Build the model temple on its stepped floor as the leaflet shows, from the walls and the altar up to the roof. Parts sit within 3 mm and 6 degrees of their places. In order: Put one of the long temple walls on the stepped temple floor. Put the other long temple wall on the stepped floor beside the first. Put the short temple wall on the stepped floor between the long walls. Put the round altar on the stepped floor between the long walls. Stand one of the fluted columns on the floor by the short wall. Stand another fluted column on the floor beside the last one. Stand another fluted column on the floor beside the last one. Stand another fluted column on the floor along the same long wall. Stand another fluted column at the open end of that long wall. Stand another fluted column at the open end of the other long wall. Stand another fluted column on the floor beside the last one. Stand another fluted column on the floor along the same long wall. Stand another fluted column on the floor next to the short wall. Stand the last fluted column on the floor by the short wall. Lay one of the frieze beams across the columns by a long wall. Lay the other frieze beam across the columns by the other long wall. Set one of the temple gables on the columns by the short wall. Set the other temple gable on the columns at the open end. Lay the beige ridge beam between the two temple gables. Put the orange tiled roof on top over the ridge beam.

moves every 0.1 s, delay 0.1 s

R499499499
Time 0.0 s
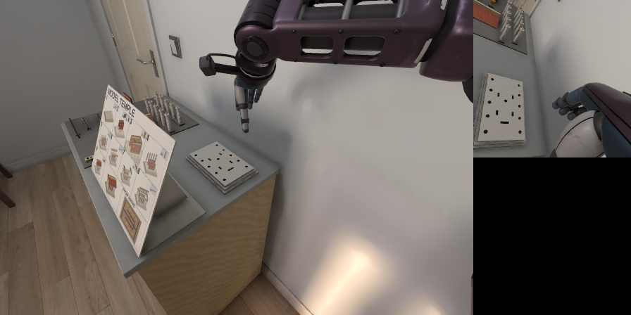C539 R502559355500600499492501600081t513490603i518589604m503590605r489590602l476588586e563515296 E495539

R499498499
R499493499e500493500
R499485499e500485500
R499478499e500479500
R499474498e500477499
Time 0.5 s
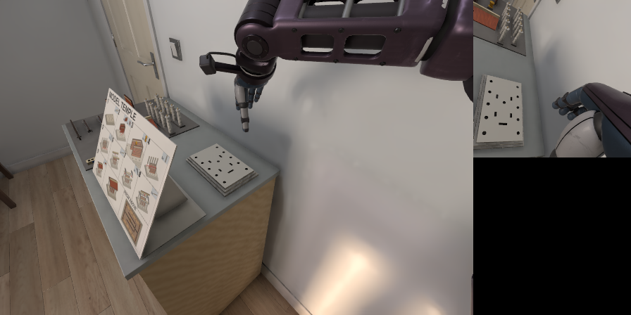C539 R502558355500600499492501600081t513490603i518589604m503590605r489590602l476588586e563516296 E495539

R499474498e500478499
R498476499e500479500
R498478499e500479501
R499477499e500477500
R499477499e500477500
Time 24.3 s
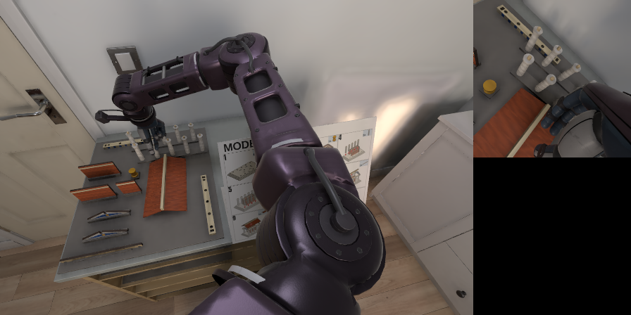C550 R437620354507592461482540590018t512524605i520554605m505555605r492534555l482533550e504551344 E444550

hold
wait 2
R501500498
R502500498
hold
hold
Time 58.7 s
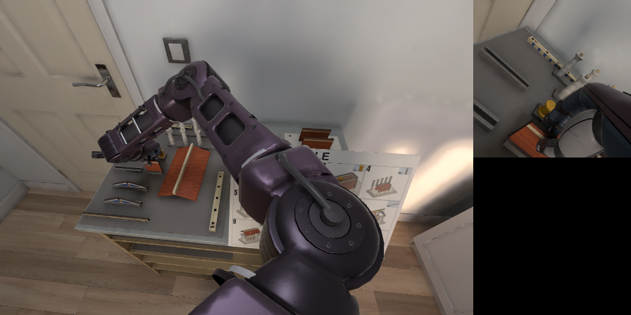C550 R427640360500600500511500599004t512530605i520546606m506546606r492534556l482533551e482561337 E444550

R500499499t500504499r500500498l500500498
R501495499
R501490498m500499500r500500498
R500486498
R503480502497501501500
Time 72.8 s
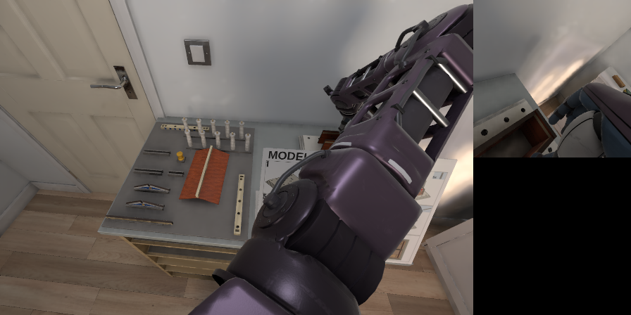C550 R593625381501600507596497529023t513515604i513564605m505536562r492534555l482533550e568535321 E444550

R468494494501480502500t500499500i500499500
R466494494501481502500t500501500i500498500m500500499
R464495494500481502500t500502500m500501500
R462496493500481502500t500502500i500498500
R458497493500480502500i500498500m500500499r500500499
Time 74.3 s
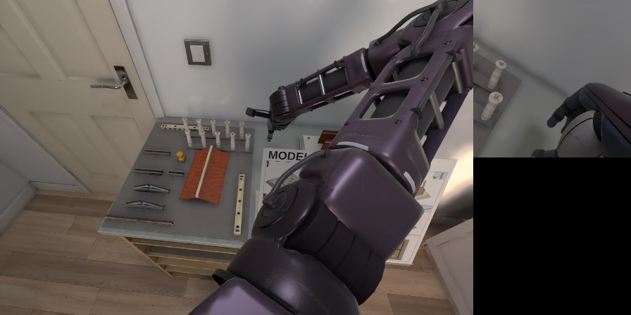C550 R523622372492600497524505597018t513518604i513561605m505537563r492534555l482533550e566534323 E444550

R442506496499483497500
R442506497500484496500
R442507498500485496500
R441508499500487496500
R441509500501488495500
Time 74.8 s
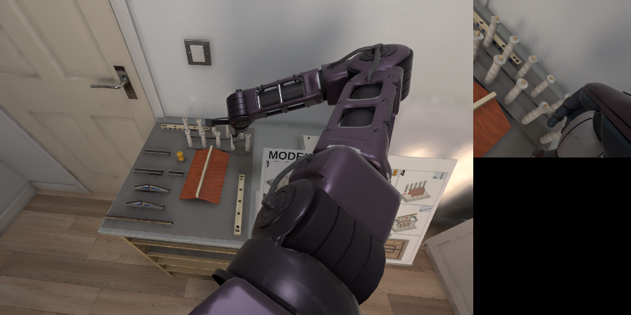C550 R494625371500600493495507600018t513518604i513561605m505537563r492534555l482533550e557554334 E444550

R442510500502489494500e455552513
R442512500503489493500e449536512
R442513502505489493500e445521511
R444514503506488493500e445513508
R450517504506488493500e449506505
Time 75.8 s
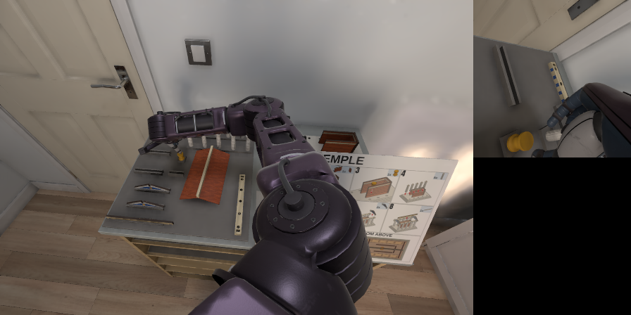C550 R447640375521597509458501591018t513518604i513561605m505537563r492534555l482533550e514582341 E444550

hold
R501500499
hold
R501502499
R501508497
R501512496500499501500
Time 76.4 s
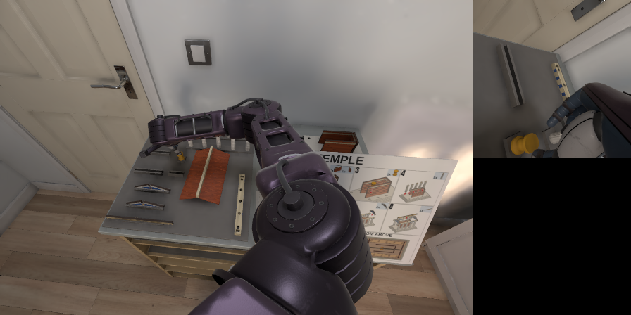C550 R447642375521597510458500591018t513518604i513561605m505537563r492534555l482533550e513583341 E444550

R500512497
R500509498t500505500i500495500
R500506498
Ri500495500
Rt500504500i500495500
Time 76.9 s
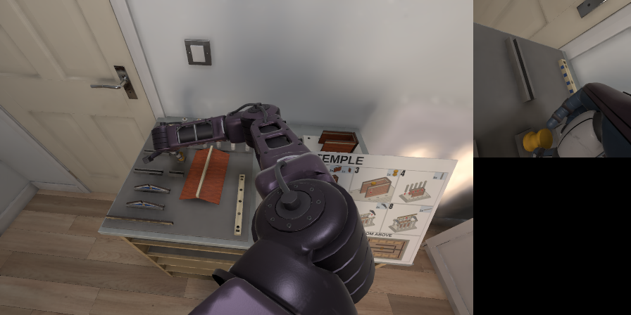C550 R447647374520598510457500590013t513522604i513557605m505537563r492534555l482533550e513585340 E444550

Ri500495500
Rt499500500i500498500
Rt500502499i500497499m500500499r500500499
R500499499m500500498r500500498l501500499
R500493499t500505499i500496499m500500497
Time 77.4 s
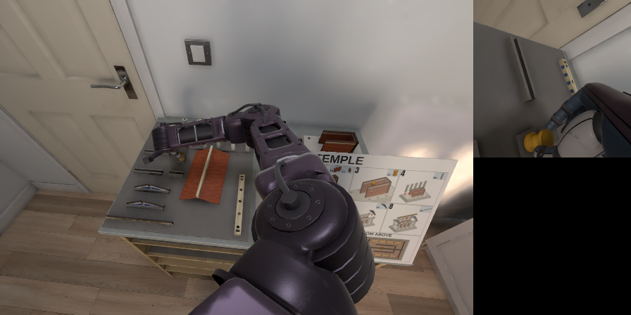C550 R447648374520598510457499590011t512523605i513555606m505537562r492534555l482533550e513585340 E444550

R502486499500501500500
R511476499499505502500t500504500l500501499
R522470498498509505500r500501499
R536470498498513508500
R546472499498514509500
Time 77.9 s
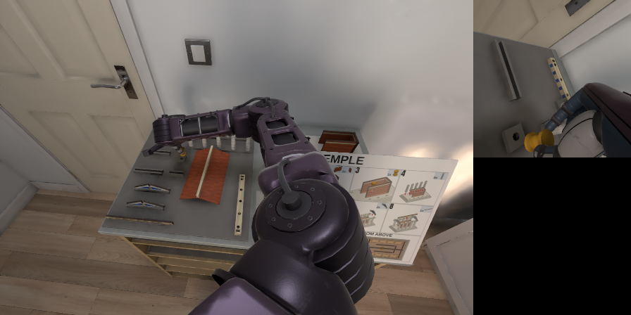C550 R451639374517598508463499593010t512523605i513554606m505537560r492534553l482533548e519581341 E444550

R553476500498514509500
R557479500497514509500
R558482500497514508500
R558484501498514506500
R558485502499516505500
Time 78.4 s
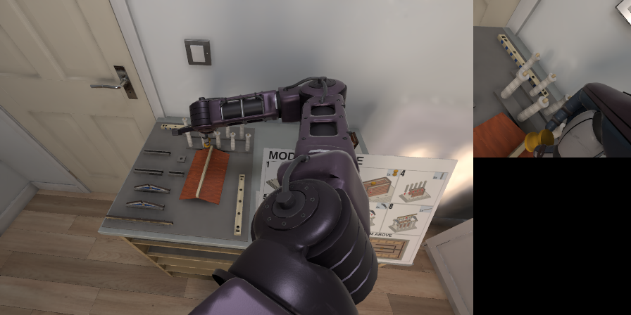C550 R477628374502600502487499599010t512523605i513554606m505537560r492534553l482534548e545568339 E444550

R559486502499518504500
R559488503498519503500
R558489503498519502500e529472478
R557490504499520501500
R555491504499520501500
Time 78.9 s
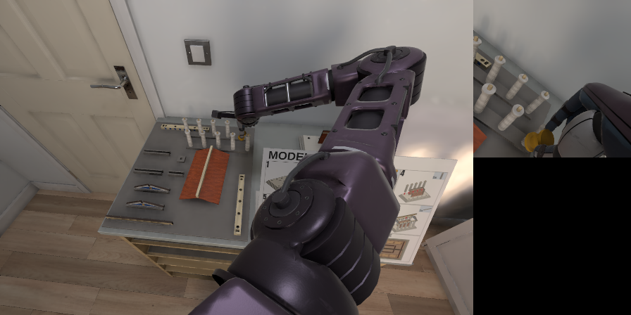C550 R507621376495600500518501598010t512523605i513554606m505537560r492534553l482534548e563550329 E444550

R555492505499520500500
R554492505498521499500
R553492505498521498500
R551493505498520498500
R549494505498520498500
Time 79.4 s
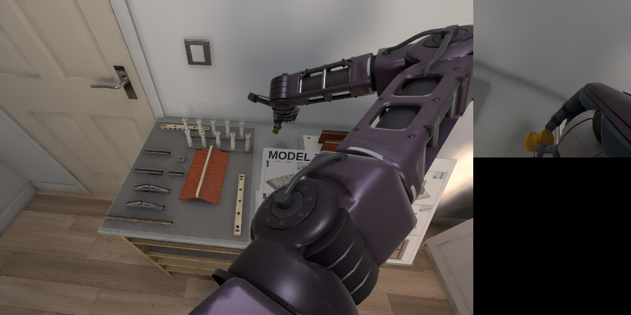C550 R535617378495600500552503585010t512523605i513554606m505537560r492534553l482534548e571540319 E444550

R544496505498520497500
R541497505497520497500
R538497505497520497500
R535498505497520497500
R533499504497520497500
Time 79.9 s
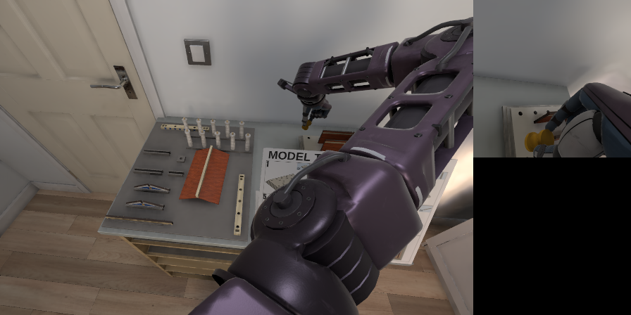C550 R559615381497600497579504561010t512523605i513554606m505537560r492534553l482534548e573537317 E444550

R531501504496520497500e491501510
R529502504496519497500e486500515
R528504504495519496500e483503518
R525505504495519497500e483509519
R524509504494519497500e480514521
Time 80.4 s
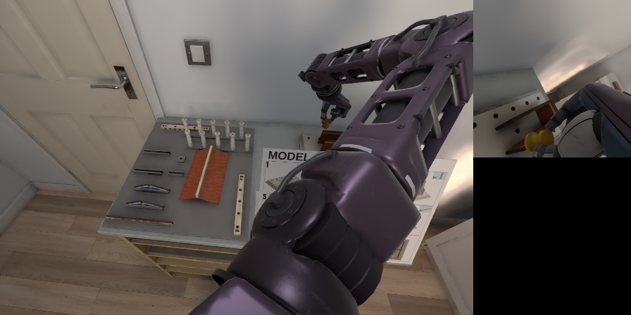C550 R575616383500599490595503530010t512523605i513554606m505537560r492534553l482534548e568538322 E444550

R523514504494519497500e480524522
R520523503494517497500e481536521
R516530502494515497500
R510530500496509498500
R504524499498504499500
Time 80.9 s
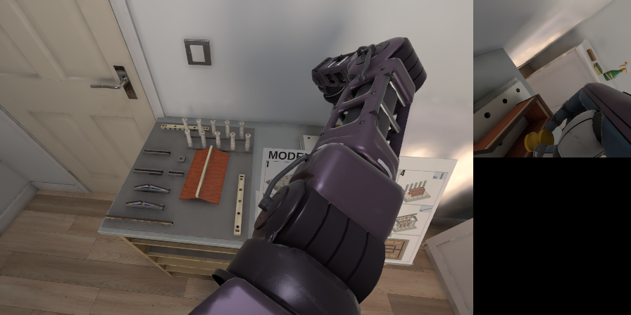C550 R587625385499598479600501498010t512523605i513554606m505537560r492534553l482534548e559552332 E444550

R500513498
hold
R499499499
hold
hold
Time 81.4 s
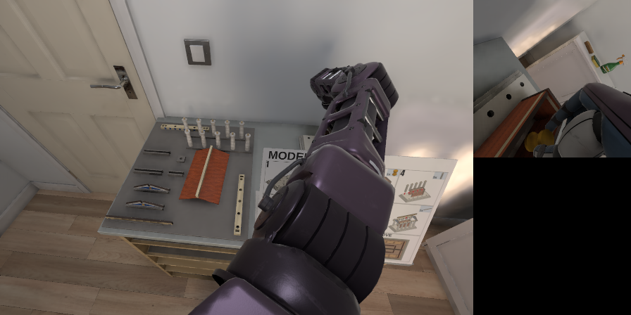C550 R588632385499597477600500494010t512523605i513554606m505537560r492534553l482534548e556560334 E444550

R499502500501500501500
R499505501
R499508501501501501500
R499510500
R499513499
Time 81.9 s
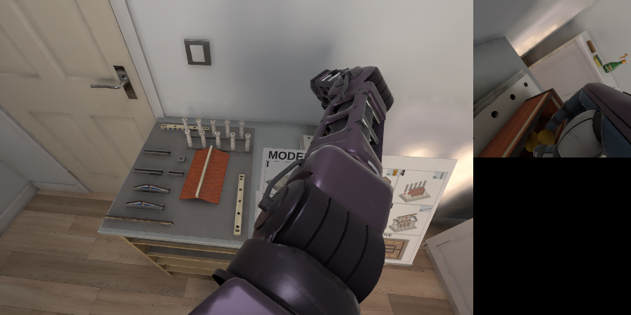C550 R588634386497597478600501494010t512523605i513554606m505537560r492534553l482534548e555562334 E444550

R499516498
R499515498
R499512499
R499507499
R498504498
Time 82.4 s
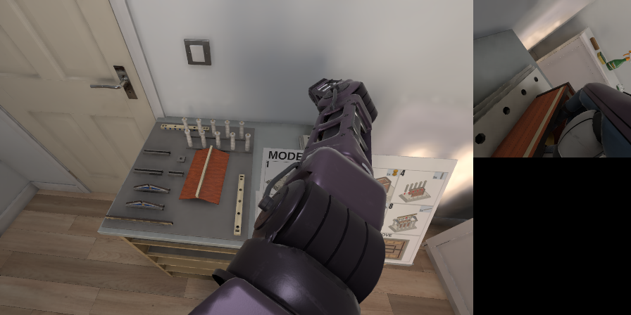C550 R588641386497597478600502493010t512523605i513554606m505537560r492534553l482534548e553570335 E444550

R499502498
R499503498
hold
hold
hold
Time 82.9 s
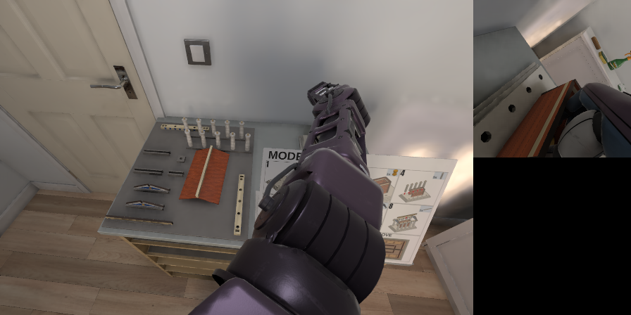C550 R588644386497597478600502493010t512523605i513554606m505537560r492534553l482534548e551573335 E444550

R499499498
R499500498t500503499i500498499
Rt500501500i500499500
R499500498t500499500i500501500
Rt500497500i500503500
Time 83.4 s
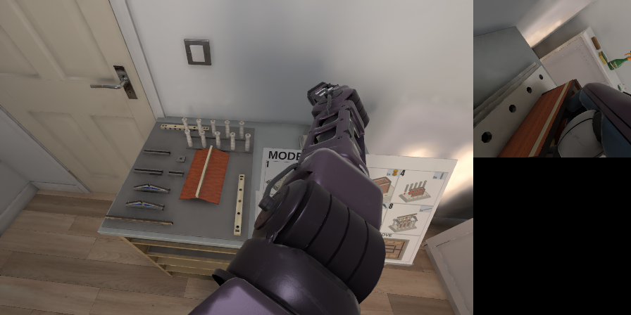C550 R588644386497597478600501493010t512523605i513555606m505537560r492534553l482534548e551573335 E444550

Rt500495500i500505500
Ri500506500m500500501r500500501l500500501
Ri500503500m500500502
Rt500499500r500500502
Rl500500501
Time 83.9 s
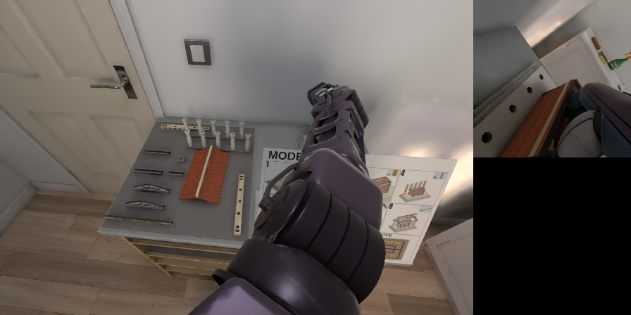C550 R588644386497598478600501493018t512518605i513560606m505537561r492534554l482534549e551573335 E444550

Rm500500501
Rr500499501
Rl500499501
hold
R499493498
R499486498
R499477498
R498473498
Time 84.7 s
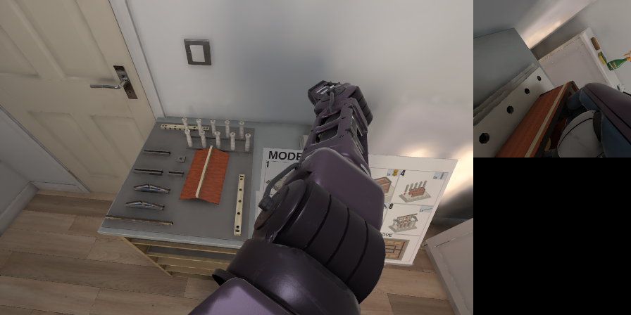C550 R588642386497598478600501493018t512518605i513560606m505537562r492533556l482533550e552570335 E444550

R499475498
R499481498
R499490498
hold
hold
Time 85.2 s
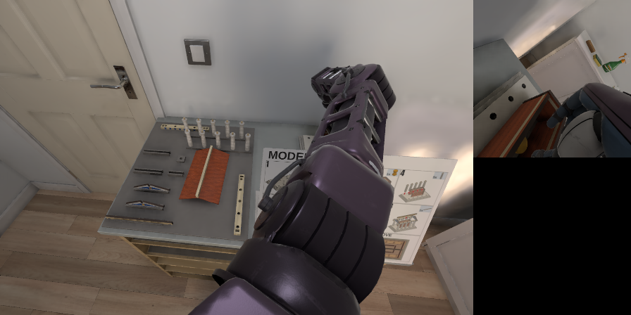C550 R588632386497598478600501493018t512518605i513560606m505537562r492533556l482533550e556560334 E444550

hold
R499498498
R499497499
R499496499
R498496499
R499497498
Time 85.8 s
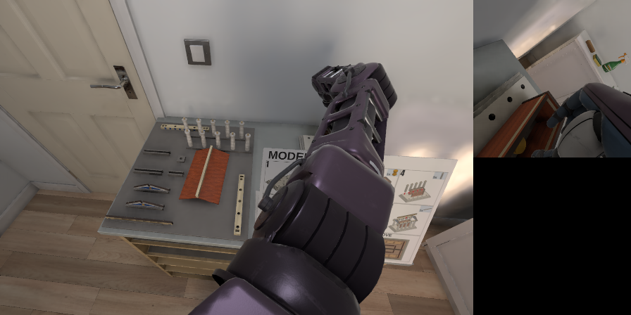C550 R588631386497597478600501493018t512518605i513560606m505537562r492533556l482533550e556560334 E444550

hold
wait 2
Ri500502500m500500501
Rt500493501i501509501m499501510
Rt500483501i502518501m498511529
Rt501476499i504521500m499536540
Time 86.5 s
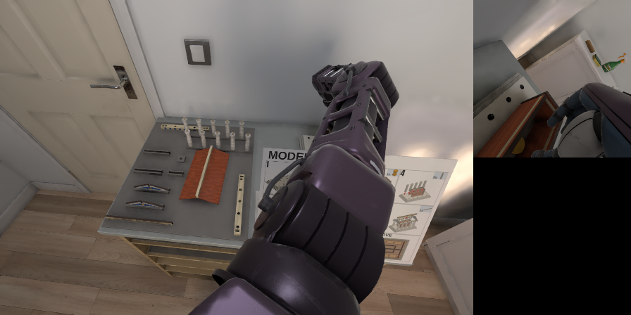C550 R588630386497597478600501493021t512516605i513564606m505536565r492533556l482533550e556559334 E444550

Rt501479497i505518498m499548531
Ri505511497m502537512
Rm502522501
hold
Rt500499500
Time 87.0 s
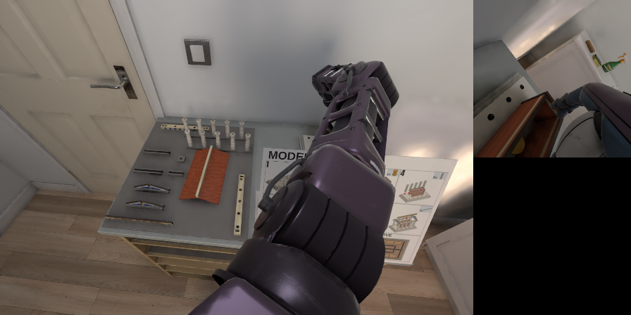C550 R588630386497597478600501493081t513491603i519586605m505585605r492533556l482533550e556559334 E444550

Rm500502500
hold
hold
R487496499501495500500t500512501i500490500m500488500
R476494499501489499500
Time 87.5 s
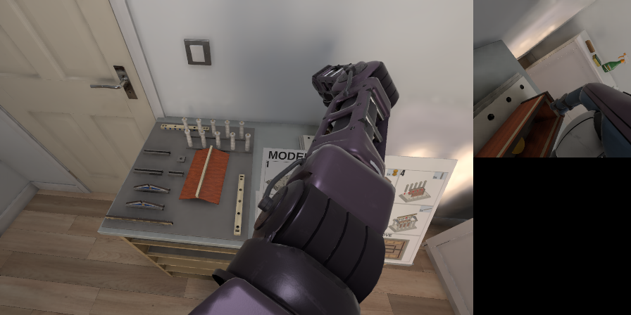C550 R588630386497597478600501493081t513489603i519586605m505590605r492533556l482533550e556559334 E444550

R470492498502485499500t500514501m500488500
R469492498502483499500t500512500i501492499m500488500
R468492498502482500500t500512500i501489500m500488500
R467494499502481501500t500512500i500488500m500488500
R467495499502481501500t500511500i500488500m500488500
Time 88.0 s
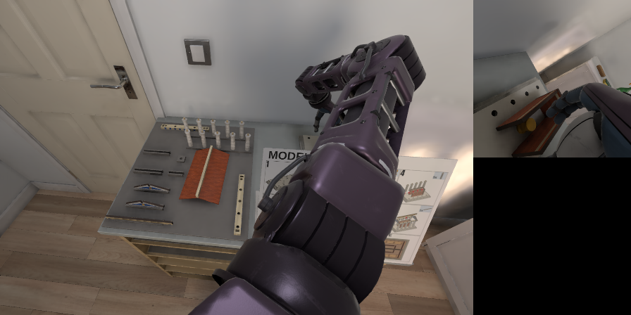C550 R575627386504598481598499519048t513509605i520570605m505570605r492533556l482533550e559547331 E444550

R465496499502481501500t500501500i500499500m500499500r500500499l501500499
R465496499502481501500t500501500i500499500m500499500
R465497499502481501500i500498500m500499500l501500500
R465498499502481502500t500503499m500496499l500500499
R465499499502481502500t500504500i500497500m500496500r500500501l500500501
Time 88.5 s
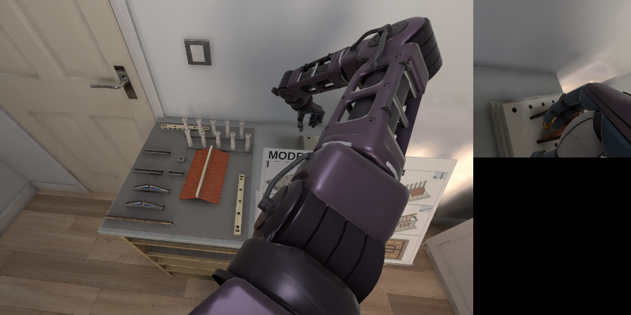C550 R558625386509599487586499551033t513516605i520561606m505562605r492533555l483533550e560542330 E444550

R466500499501482502500t500503500m500499500r500501500l500501500
R466500499501482501500m500499500l500500501
R466501499501481502500
R466501499502481502500
R467501499502481502500
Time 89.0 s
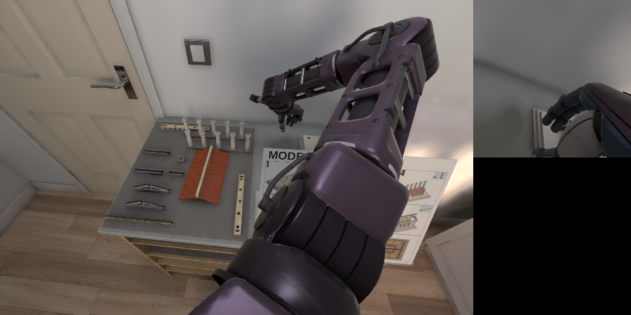C550 R540625386510599492564499577026t513520605i520558606m505559605r492534555l482533550e559542330 E444550

R468500499502481501500
R469501499501481501500
R470501499502481502500
R472501498502481502500
R473500498502481502500
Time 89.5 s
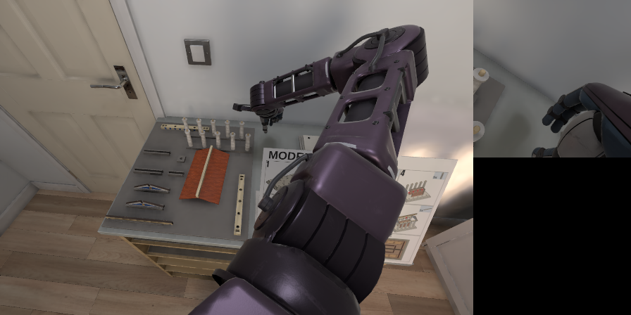C550 R524626386509600499535498594026t513520605i520558606m505558605r492534555l482533550e559545331 E444550

R474500498502481502500
R477500498503482502500
R480503498503484502500
R483505498502486502500
R490504498501491501500
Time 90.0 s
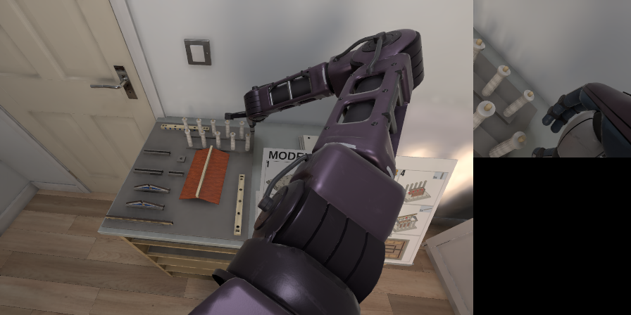C550 R512627386505600505503495600026t513520605i520558606m505558605r492534555l482533550e558546332 E444550

hold
R499500499
hold
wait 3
R500500500
hold
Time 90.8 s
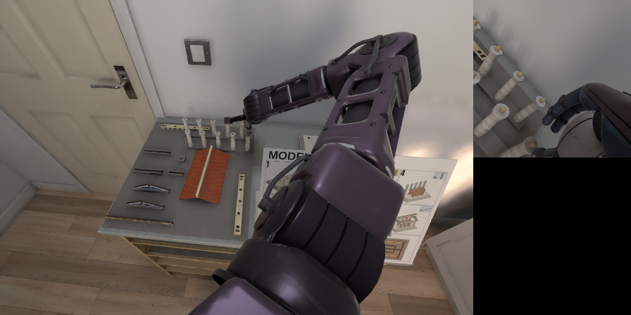C550 R509628386504600506495494600026t513520605i520558606m505558605r492534555l482533550e558547332 E444550

hold
hold
R499508499
R498517499501501500500
R498521499
R499520499t500505500i500494500m500495500
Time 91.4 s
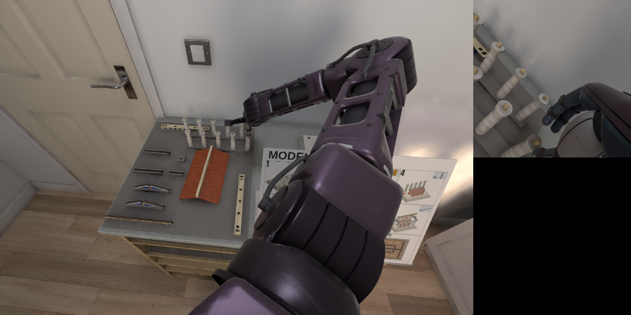C550 R509631386504600507496493600026t513520605i520558606m505558605r492534555l482533550e558550333 E444550

R499514499
R499508498t500505500i500494500m500495500
R500502499500500500500t500505500i500494500m500495500
R500501499t500505500i500494500m500495500
Rt500505500i500494500m500495500
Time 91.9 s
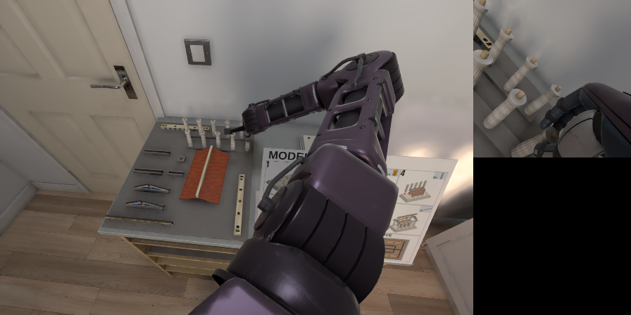C550 R509638386504600507496493600014t513526605i520551606m505552605r492534555l482533550e557555334 E444550

Rt500501500m500499500
Rt500504498i499498498l500500499
Ri499498498m500500499r500500499l500500498
Ri499499499m500499499r500500498
Rt501503499
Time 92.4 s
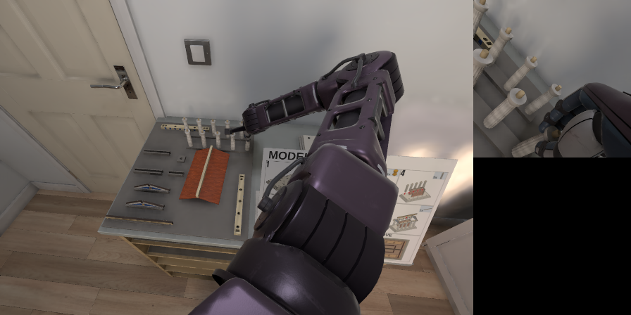C550 R509638386504600507496493600009t513528604i520548605m505550605r492534555l482533549e557555334 E444550

Rl500501499
Re503503499
Rt500502500
hold
hold
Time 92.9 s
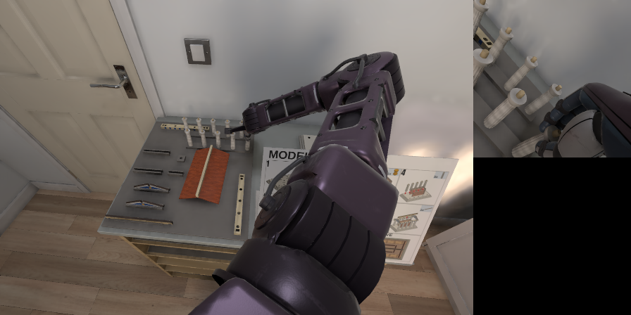C550 R509637386503600507496493600009t513528604i520548606m505550605r492534553l482534548e557555333 E444550

R499493499
R501487500e506495497
R509483502501502501500e511493493
R520483504502505501500e513490491
R535486507504509502500e515484488
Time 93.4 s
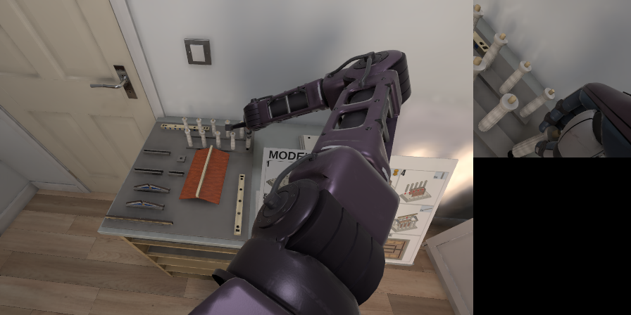C550 R511633386503600507497493600010t513527605i520548605m505550605r492534553l482534548e560553332 E444550

R546488510507512502500e513479488
R552491511508513501500e512482488
R553492511508513500500
R553494510507513500500
R554495509507513500500
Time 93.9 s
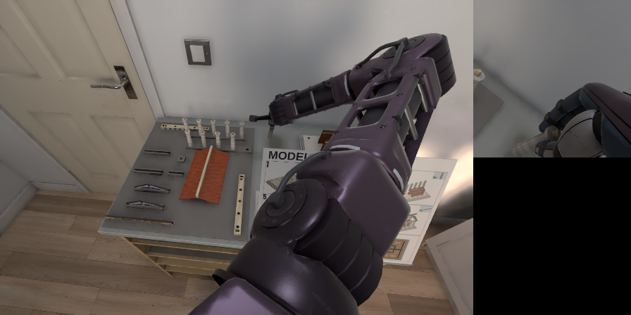C550 R533628392503598518517482597010t513527605i520548605m505550605r492534553l482534548e566545326 E444550

R553496508506513499500
R552497508506512498500
R553498508505512498500
R553498507504512498500
R553498505502512498500
